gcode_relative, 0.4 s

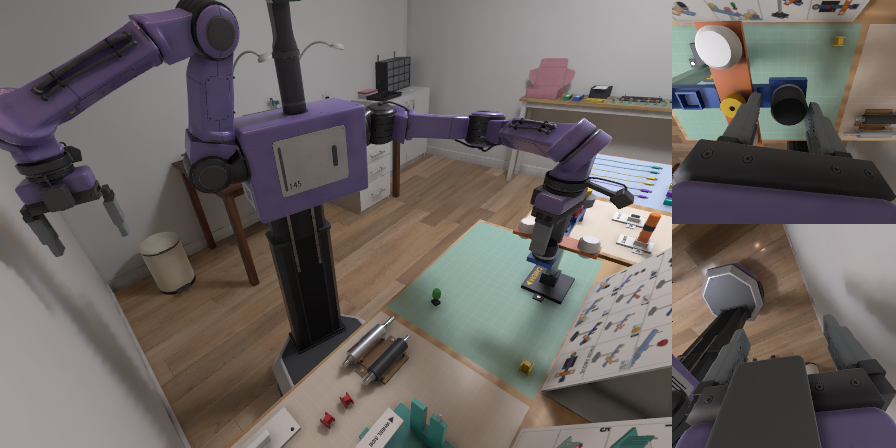R 204 -487 397, 0 0 -100, 0 -100 0, 94. L 565 325 252, 0 1 -100, 8 -100 -1, 56. Base. Camera 850 -295 682, -77 36 -53, 48 87 -10

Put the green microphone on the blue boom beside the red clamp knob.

T2 G91 G1 X-42.1 Y-35.3 Z19.5 A0.0 B0.1 C-1.4 S52.7
